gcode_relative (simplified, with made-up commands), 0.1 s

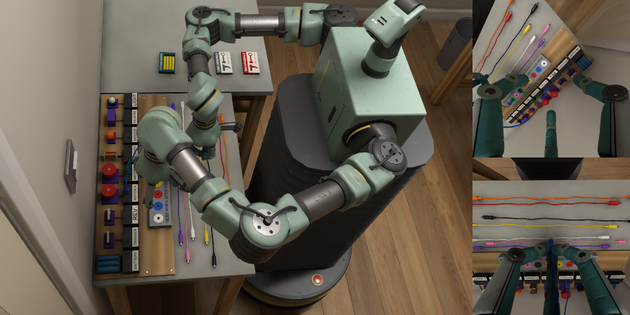R 411 12 149, -5 1 -100, 50 87 -2, 1, tips 0 -11 147, 6 5 146, -4 4 145. L 544 181 273, 6 1 -100, 30 95 3, 81, tips 0 48 147, 42 -24 147, -42 -24 147. Base. Camera 534 718 1297, -16 -51 -85, -99 10 12

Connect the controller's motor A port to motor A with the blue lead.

T1 G91 G1 X1.1 Y9.4 Z0.4 A0.0 B0.0 C0.0 S0.0
T2 G91 G1 X-14.9 Y13.9 Z-8.7 A0.2 B0.5 C1.8 S81.7
